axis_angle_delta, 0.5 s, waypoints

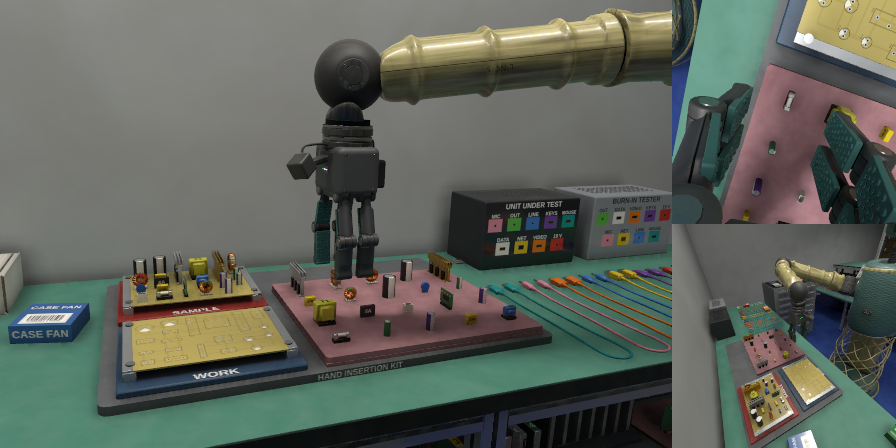R 705 -154 150, -1 1 -100, 98 -20 -1, 59. Camera 144 251 359, 80 -56 -23, -57 -82 3

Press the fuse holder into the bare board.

position: 0.5 -0.8 -2.3; rotation: -0.08 -0.15 -0.99 4.0
